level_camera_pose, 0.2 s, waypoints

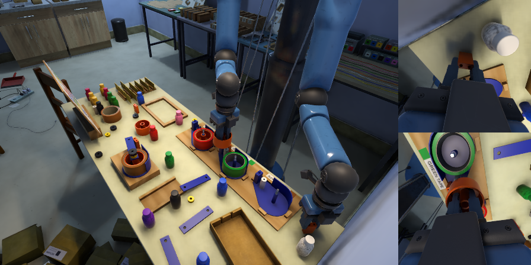R 88 573 635, -1 100 0, -85 0 -53, 20. L 338 663 338, 0 100 0, -100 0 -5, 27. Base. Camera 694, 0 66 75, 100 0 0
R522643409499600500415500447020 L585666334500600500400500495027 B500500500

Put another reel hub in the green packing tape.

R530644399500600500411500454000 L585666334500600500400500495001
